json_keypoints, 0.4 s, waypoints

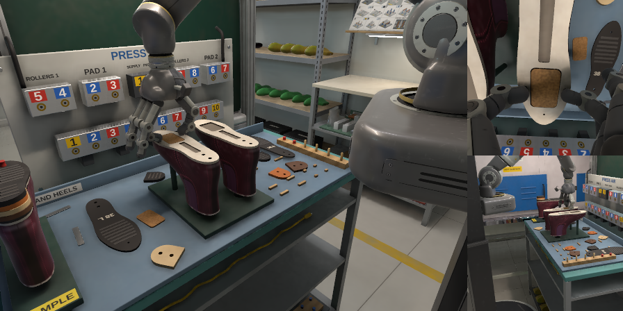R 622 7 195, 0 0 -100, 32 95 0, 46, tips 0 -36 158, 30 96 175, 0 34 159, -30 97 175. Base. Camera 108 547 479, 47 -78 -42, -86 -51 -2
{"arm": {"points": [622.4, 6.6, 315.4, 611.6, -24.8, 195.4, 633.0, 38.1, 195.4], "thumb": [0.0, -36.0, 157.9], "index": [30.3, 96.1, 175.4], "middle": [0.0, 33.7, 159.5], "ring": [-30.3, 97.4, 174.5]}, "base": [0.0, 0.0, 0.000]}

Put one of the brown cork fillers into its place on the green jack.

{"arm": {"points": [622.5, 6.4, 319.3, 612.6, -21.5, 199.3, 632.1, 34.3, 199.3], "thumb": [0.0, -33.0, 157.9], "index": [30.3, 117.7, 163.2], "middle": [0.0, 29.5, 159.4], "ring": [-30.3, 117.7, 163.0]}, "base": [-0.1, 0.0, 0.000]}
